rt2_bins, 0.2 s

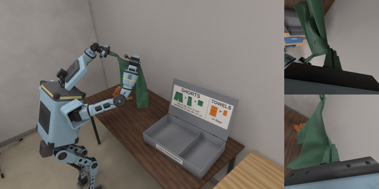R 647 -271 616, 59 70 -40, 57 -1 82, 3. L 653 40 609, 58 -70 -42, 80 41 44, 4. Base. Camera -305 -1513 1267, 53 66 -53, 74 -66 -9

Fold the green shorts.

0 128 128 128 128 128 128 255 128 128 128 128 128 128 242 128 128 128
